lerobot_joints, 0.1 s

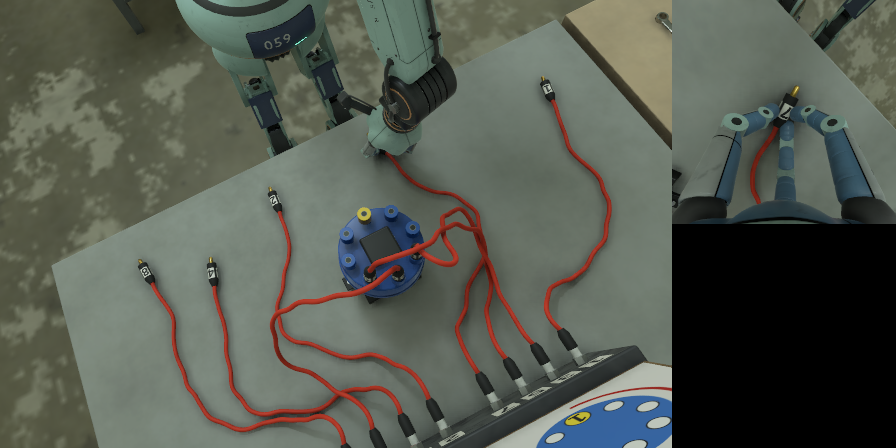R joints -10 41 108 -5 41 -86, 385 60 19, -27 -9 -96, -18 98 -4, 14, tips 0 -15 149, 11 10 148, -10 10 148. Torso joints 287. Base. Camera 762 -129 784, -34 5 -94, 44 89 -11
{"j1.pos": -9.7, "j2.pos": 40.6, "j3.pos": 107.6, "j4.pos": -5.2, "j5.pos": 41.2, "j6.pos": -86.0, "grip.pos": 10, "thumb_x.pos": 0.0, "thumb_y.pos": -14.9, "thumb_z.pos": 149.5, "index_x.pos": 10.8, "index_y.pos": 10.2, "index_z.pos": 148.0, "middle_x.pos": -10.3, "middle_y.pos": 10.4, "middle_z.pos": 148.1, "t1.pos": 287.3, "forward.pos": 0.0, "left.pos": 0.0, "turn_left.pos": 0.0}

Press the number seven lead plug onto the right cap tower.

{"j1.pos": -9.7, "j2.pos": 40.7, "j3.pos": 107.6, "j4.pos": -5.1, "j5.pos": 41.2, "j6.pos": -86.1, "grip.pos": 0, "thumb_x.pos": 0.0, "thumb_y.pos": 12.2, "thumb_z.pos": 133.0, "index_x.pos": 8.5, "index_y.pos": -5.9, "index_z.pos": 143.6, "middle_x.pos": -6.6, "middle_y.pos": -6.9, "middle_z.pos": 142.8, "t1.pos": 287.2, "forward.pos": 0.1, "left.pos": 0.0, "turn_left.pos": 0.0}
